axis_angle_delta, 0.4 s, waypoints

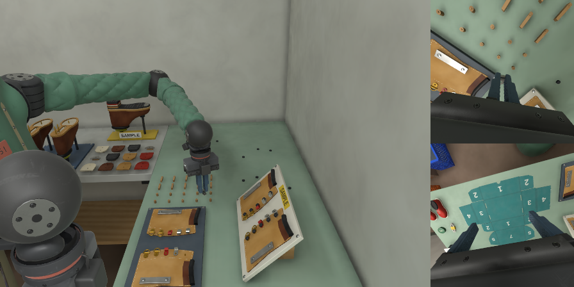R 548 -541 323, 0 0 -100, 0 100 0, 110. L 653 176 69, 0 1 -100, 91 41 0, 9. Base. Camera 734 -809 707, -3 90 -43, 100 1 -4

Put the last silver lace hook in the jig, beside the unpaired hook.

right position: 0.0 0.0 0.0; rotation: -0.24 -0.96 -0.10 0.1
left position: -2.5 -15.2 0.0; rotation: 0.00 -0.01 -1.00 16.3; gripper: 0.0
base: 0.0 0.0 0.0
